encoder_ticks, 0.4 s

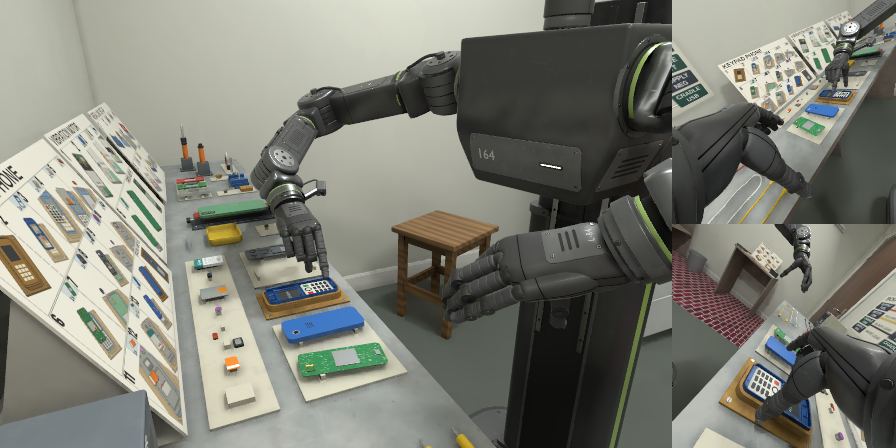R joints 63 69 -84 115 123 -38 -61, 409 -143 44, -1 33 -94, 18 93 33, 60, tips 13 -10 103, 13 89 104, 5 37 63, -8 34 56, -18 32 51. L joints 116 88 -126 131 111 -34 -7, 389 200 136, -9 -41 -91, -76 62 -21, 81, tips 13 10 103, 18 -89 104, 3 -90 105, -11 -90 102, -24 -88 86. Torso joints 658. Base. Camera 704 434 353, -47 -81 -34, -86 51 -3
2767,2827,1087,3360,3450,1621,1359,60,13,-10,103,13,89,104,5,37,63,-8,34,56,-18,32,51,3372,3053,616,3541,3313,1667,1971,81,13,10,103,18,-89,104,3,-90,105,-11,-90,102,-24,-88,86,658,0,0,2048

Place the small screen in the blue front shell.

2839,2850,1019,3386,3296,1713,1620,38,13,6,94,13,72,94,5,36,63,-8,33,56,-18,32,51,3371,3053,615,3541,3313,1667,1971,81,13,10,103,18,-89,104,3,-90,105,-11,-90,102,-24,-88,86,659,0,0,2048
